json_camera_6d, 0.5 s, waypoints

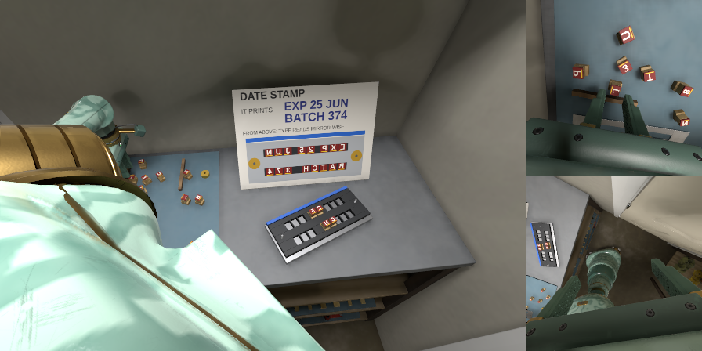R 453 66 121, 1 62 78, 69 56 -45, 110. L -416 -18 789, -1 64 77, 8 77 -64, 27. Base. Head 46 51. Camera 669, 0 -63 -77
{"right": {"position": [0.453, 0.066, 0.121], "rotation": [0.719, -0.549, 0.426, 0.695, 0.557, -0.455], "gripper": 0.110}, "left": {"position": [-0.416, -0.018, 0.789], "rotation": [0.996, -0.061, 0.059, 0.085, 0.766, -0.637], "gripper": 0.027}, "base": [0.000, 0.000, 0.000], "head": [0.802, 0.885]}

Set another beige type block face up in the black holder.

{"right": {"position": [0.453, 0.066, 0.121], "rotation": [0.719, -0.549, 0.426, 0.695, 0.557, -0.455], "gripper": 0.110}, "left": {"position": [-0.414, 0.003, 0.815], "rotation": [0.997, -0.052, 0.055, 0.075, 0.768, -0.636], "gripper": 0.026}, "base": [0.000, 0.000, 0.000], "head": [0.802, 0.885]}
